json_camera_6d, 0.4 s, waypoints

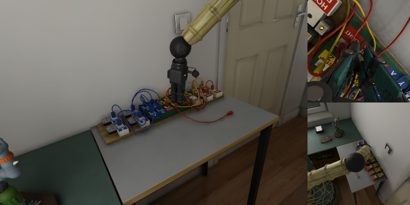R 112 -23 853, 2 86 51, -51 45 -73, 10. Base. Camera 1174, -11 -88 -46
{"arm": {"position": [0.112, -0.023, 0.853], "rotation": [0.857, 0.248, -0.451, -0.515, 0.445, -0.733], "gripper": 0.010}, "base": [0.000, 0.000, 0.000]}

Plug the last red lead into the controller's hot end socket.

{"arm": {"position": [0.111, -0.019, 0.854], "rotation": [0.858, 0.248, -0.450, -0.514, 0.446, -0.733], "gripper": 0.000}, "base": [0.000, 0.000, 0.000]}
